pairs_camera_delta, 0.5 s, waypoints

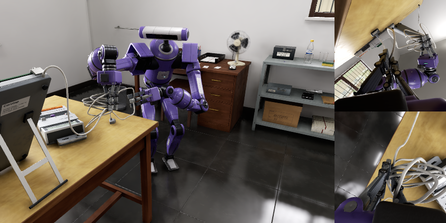R -262 -22 1128, 2 100 8, -97 0 23, 9. L -201 -62 1396, -81 29 -50, 51 -4 -86, 0. Camera 1376, 1 -92 -40

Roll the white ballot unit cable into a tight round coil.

R: position x=+1 y=-4 z=-1 rotation rx=-1.5 ry=-2.6 rz=-0.4 grip=-3 | L: position x=-3 y=+10 z=-13 rotation rx=-15.5 ry=+5.7 rz=-10.8
